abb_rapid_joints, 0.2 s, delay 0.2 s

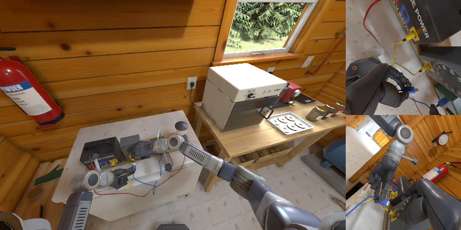R joints 11 43 -72 74 92 -42 -72, 432 182 152, 14 48 -86, -17 87 46, 15, tips 15 26 124, 15 67 126, 6 44 74, -10 40 66, -21 39 60. L joints -43 -22 54 111 40 -76 105, 391 216 91, 50 -76 -41, 0 -48 88, 4, tips 13 -35 124, 29 -52 126, 8 -57 127, -10 -43 56, -22 -42 51. Torso joints 720. Base. Head 0 42. Camera 117 1 738, 74 0 -67, 0 -100 0
T_ROB_R: MoveAbsJ [11.3,42.9,-71.6,74.0,91.7,-41.9,-72.1], vmax, fine, tool0;
T_ROB_R: g_MoveTo 14.5;
T_ROB_R: Set_thumb [15.2,26.1,124.3];
T_ROB_R: Set_index [15.2,67.4,125.5];
T_ROB_R: Set_middle [6.5,43.8,74.3];
T_ROB_R: Set_ring [-9.6,40.5,65.7];
T_ROB_R: Set_little [-21.0,38.8,59.8];
T_ROB_L: MoveAbsJ [-42.9,-21.8,54.3,111.0,39.9,-76.0,105.2], vmax, fine, tool0;
T_ROB_L: g_MoveTo 4.2;
T_ROB_L: Set_thumb [12.5,-35.2,124.1];
T_ROB_L: Set_index [28.6,-52.1,125.7];
T_ROB_L: Set_middle [8.3,-56.6,126.6];
T_ROB_L: Set_ring [-10.1,-43.3,55.5];
T_ROB_L: Set_little [-21.7,-41.8,50.6];
Set_torso [720.0];
Set_base [0.0,0.0,0.0];
Set_head [-0.1,42.0];

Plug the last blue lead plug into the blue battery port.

T_ROB_R: MoveAbsJ [18.4,40.8,-76.5,79.8,82.0,-35.4,-60.8], vmax, fine, tool0;
T_ROB_R: g_MoveTo 14.3;
T_ROB_R: Set_thumb [15.2,26.2,124.3];
T_ROB_R: Set_index [15.0,67.1,125.5];
T_ROB_R: Set_middle [5.7,43.9,74.1];
T_ROB_R: Set_ring [-9.7,40.6,65.7];
T_ROB_R: Set_little [-20.8,38.7,59.9];
T_ROB_L: MoveAbsJ [-50.9,-19.3,79.7,100.4,54.3,-89.0,93.3], vmax, fine, tool0;
T_ROB_L: g_MoveTo 0.0;
T_ROB_L: Set_thumb [19.3,-69.1,108.3];
T_ROB_L: Set_index [19.9,-36.5,118.7];
T_ROB_L: Set_middle [4.5,-37.1,116.1];
T_ROB_L: Set_ring [-10.2,-43.6,55.3];
T_ROB_L: Set_little [-21.2,-41.3,51.5];
Set_base [0.0,0.1,0.0];
Set_head [0.0,41.9];
